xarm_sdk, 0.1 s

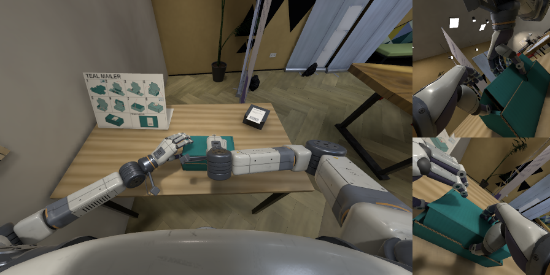R 446 -22 884, 21 1 -98, 98 -2 21, 73, tips 15 2 124, 21 89 125, 5 91 125, -13 85 122, -27 83 109. L 456 89 900, 56 -58 -59, -34 49 -80, 67, tips 15 -7 125, 21 -89 125, 4 -89 125, -13 -90 122, -28 -91 108. Base. Head 0 52. Camera 124 0 1399, 62 0 -79, 0 -100 0
right.set_servo_cartesian([446.3, -21.6, 884.2, 167.9, -0.8, 88.9])
right.set_gripper_position(648)
right.move_thumb(15.3, 1.9, 123.8)
right.move_index(20.8, 88.9, 125.1)
right.move_middle(4.5, 91.4, 125.1)
right.move_ring(-12.7, 85.4, 121.6)
right.move_little(-27.4, 83.4, 109.4)
left.set_servo_cartesian([456.2, 89.3, 899.7, -126.3, 4.4, -139.1])
left.set_gripper_position(595)
left.move_thumb(14.6, -7.0, 124.7)
left.move_index(21.2, -88.9, 125.3)
left.move_middle(4.0, -89.4, 125.3)
left.move_ring(-12.6, -89.9, 121.8)
left.move_little(-28.1, -91.2, 108.5)
base.move(0.0, 0.0, 0.0)
head.move(0.0, 52.0)

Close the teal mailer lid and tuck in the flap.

right.set_servo_cartesian([440.6, -21.8, 880.9, 173.9, -0.2, 88.8])
right.set_gripper_position(504)
right.move_thumb(15.2, 4.4, 123.9)
right.move_index(20.7, 86.2, 125.3)
right.move_middle(4.3, 85.0, 125.8)
right.move_ring(-12.8, 83.8, 121.6)
right.move_little(-27.7, 83.8, 109.3)
left.set_servo_cartesian([456.2, 90.1, 895.1, -126.6, 4.2, -139.0])
left.set_gripper_position(725)
left.move_thumb(16.6, 7.9, 122.6)
left.move_index(21.1, -89.1, 125.3)
left.move_middle(4.1, -89.0, 125.2)
left.move_ring(-12.6, -90.2, 121.8)
left.move_little(-28.0, -91.2, 108.5)
